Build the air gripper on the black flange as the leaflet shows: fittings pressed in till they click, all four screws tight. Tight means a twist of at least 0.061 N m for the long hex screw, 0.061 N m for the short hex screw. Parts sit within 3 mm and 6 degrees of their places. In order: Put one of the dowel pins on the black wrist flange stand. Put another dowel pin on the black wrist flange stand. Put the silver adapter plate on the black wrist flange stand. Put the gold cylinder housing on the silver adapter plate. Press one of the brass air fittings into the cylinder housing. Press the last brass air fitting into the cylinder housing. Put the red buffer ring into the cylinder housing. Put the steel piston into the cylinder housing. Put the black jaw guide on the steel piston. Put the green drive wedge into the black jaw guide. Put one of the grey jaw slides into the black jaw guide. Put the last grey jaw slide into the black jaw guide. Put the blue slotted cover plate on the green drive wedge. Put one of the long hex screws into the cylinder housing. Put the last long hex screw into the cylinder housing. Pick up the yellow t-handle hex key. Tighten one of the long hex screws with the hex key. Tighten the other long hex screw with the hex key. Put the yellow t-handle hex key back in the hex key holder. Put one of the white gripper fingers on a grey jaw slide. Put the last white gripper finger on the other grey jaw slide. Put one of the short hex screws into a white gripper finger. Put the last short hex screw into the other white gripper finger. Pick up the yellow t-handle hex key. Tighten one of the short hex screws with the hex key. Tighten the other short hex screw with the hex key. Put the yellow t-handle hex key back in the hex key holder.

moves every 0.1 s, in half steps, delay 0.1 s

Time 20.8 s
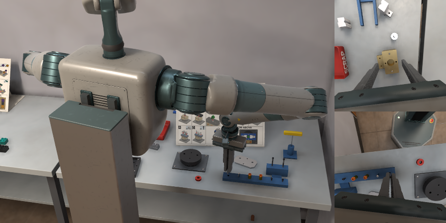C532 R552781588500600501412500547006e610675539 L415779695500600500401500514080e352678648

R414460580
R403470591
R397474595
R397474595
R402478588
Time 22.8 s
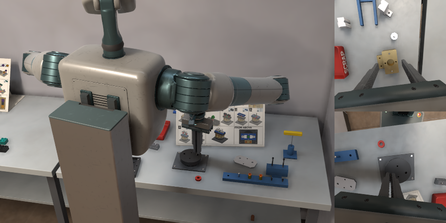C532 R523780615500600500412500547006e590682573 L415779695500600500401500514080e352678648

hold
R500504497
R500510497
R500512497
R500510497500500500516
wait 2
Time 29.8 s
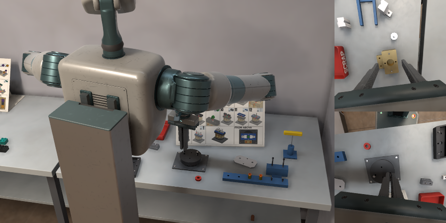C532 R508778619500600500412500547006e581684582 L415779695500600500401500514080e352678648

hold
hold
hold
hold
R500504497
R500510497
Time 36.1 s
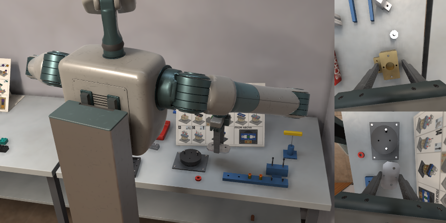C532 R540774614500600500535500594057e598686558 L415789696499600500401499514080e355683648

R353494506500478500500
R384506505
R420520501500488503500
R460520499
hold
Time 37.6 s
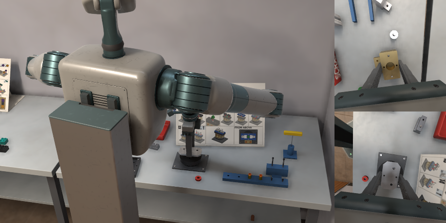C532 R515780615500600500523500597057e585695570 L415789696499600500401499514056e355683648

R500500497
hold
hold
L501498498
hold
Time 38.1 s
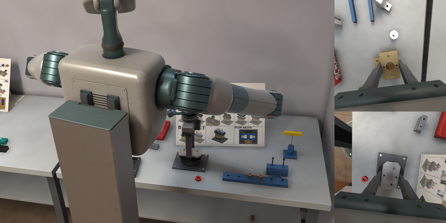C532 R515780615500600500523500597057e585695570 L415789696499600500401499514056e355683648

hold
hold
hold
R501508498
R501520498
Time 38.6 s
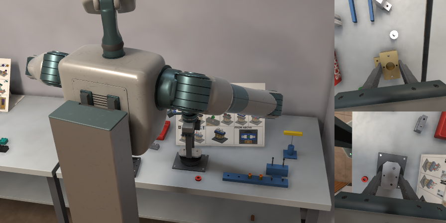C532 R515780615500600500523500597057e585695570 L415789696499600500401499515056e355683648

R502522497e496504502
R502516497501500498519
R500508497
R500502497
hold
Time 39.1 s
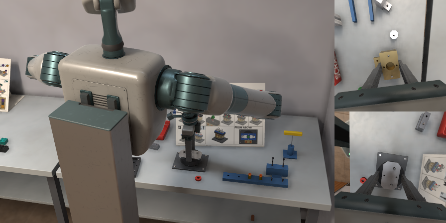C532 R515784615500600500523500597076e584696570 L415789696499600500401499514056e355683648

L500496497
R501486498 L500492497
R507474495500504500500 L502482497
R530462481500522500500 L505454494500510500500
R560462463500542500500 L516420487500524500500
R590474444502560501500 L536398470500536500500
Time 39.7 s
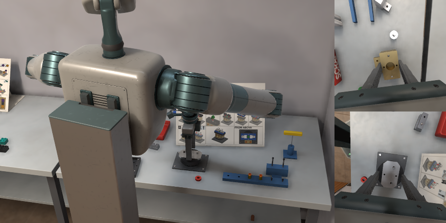C532 R517780615500600500528500596076e588694568 L415786696499600500401499517056e354681648

R610488431502570501460 L560392450500544500500e500458516
R622498426500574500460 L583416430500548500500e518472519
R625504425500576500463 L600444418500550500500e535488523
R627506427500576500500 L609470410498552499500e553504527
R627506427500576500500 L614486407498552499500e567516528
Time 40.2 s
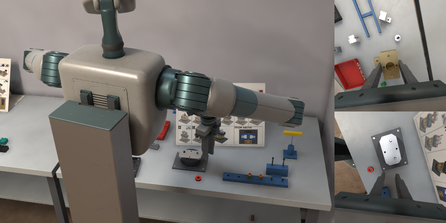C532 R539778602500600500569500572034e602691544 L428771685499600501411499546056e356676651

R626504424500576500500 L616490405500552500500e575518528
R626504424500576500500 L617492404500552500500e583522527
R624504424500574500500 L614492404500550500500e591522526
R621504427500572500500 L616492405498550499500e595522524
R600504441500560500500 L616492405498550499500e602522522
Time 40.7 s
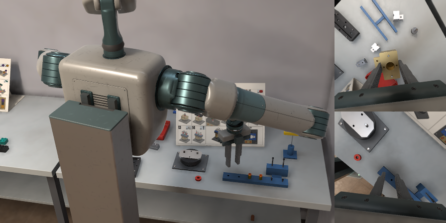C532 R566779586500600500597500524034e611685519 L453769665499600501435499576056e372680656

R574502454500546500500 L614494404498550499500e609520520
R544500473 L613492406498550499500e617520516
L613492406498550499500e623518513
L613492406498552499500e627518506
L613494406500552500500e631516502
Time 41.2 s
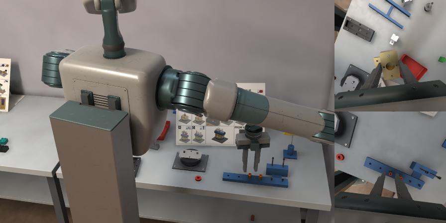C532 R576780581499600500600501504034e613681510 L474769648499600500461500592056e394684659

L613494406501550498500e635514494
R497498498 L613494406501550498500e637512488
L613492406500550497500e636508483
L613492406498550499500e638504477
L610492406498550499500
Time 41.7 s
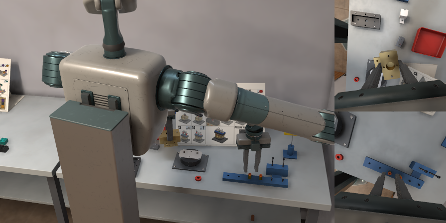C532 R576780580500600500600500504034e613681510 L497769630499600501495499600056e421686657

L606494411498548499500
L581506429501536498500
L554518454501524498500
L524518476
hold
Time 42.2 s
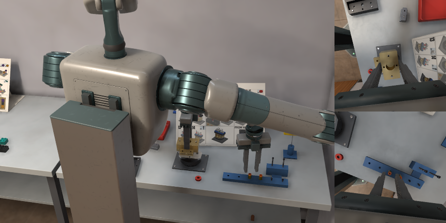C532 R576780580499600500600500504034e613681510 L514771616499600501522499598056e439688651

hold
hold
hold
hold
hold
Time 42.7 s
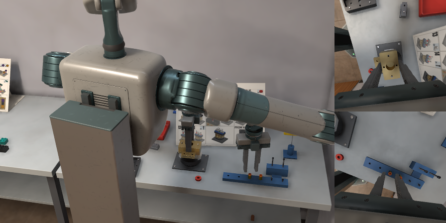C532 R576780580500600500600500504034e613681510 L515772615500600501523500597056e439689651

hold
R494498501 L496496499
hold
L496496499
hold
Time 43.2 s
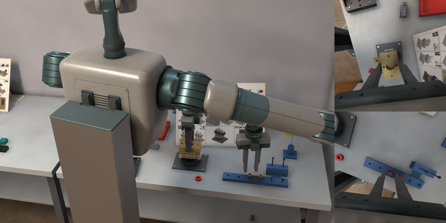C532 R576780581500600500600500504034e613681510 L515772615500600500523500597056e439689651

hold
L500502500
L502510501
L502514501
L500512500
L497508500
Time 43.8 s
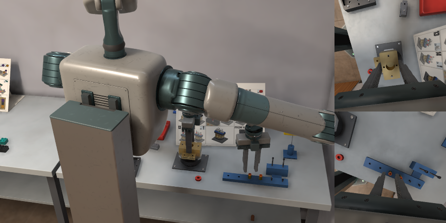C532 R576780581500600500600500504034e613681510 L515775615500600500523500597056e440690650

hold
hold
hold
L498494499
hold
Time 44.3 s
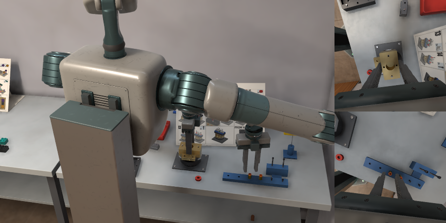C532 R576780581500600500600500504034e613681510 L515775616500600501523500597056e439691650

hold
hold
hold
R497504498
R496514499
R496528499
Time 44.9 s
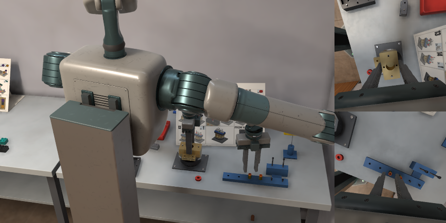C532 R576781581500600500600500504034e613682511 L515775616500600500523500597056e440690650

R496540499
R498540499
R497532498
R498518499
R496508499
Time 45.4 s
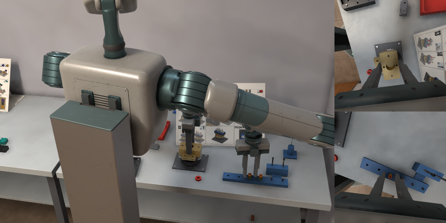C532 R576788581499600500600501504034e612685512 L515775616500600500523500597056e440690650

hold
R498500499501502498466
R498498499
hold
R497496498500500500500
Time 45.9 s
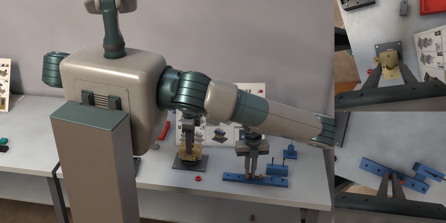C532 R576789581500600501600500503012e611685512 L515775616500600500523500597056e440690650

hold
hold
R497498500
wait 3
L497498498
L497502498
L497506498
L496508499500500500520
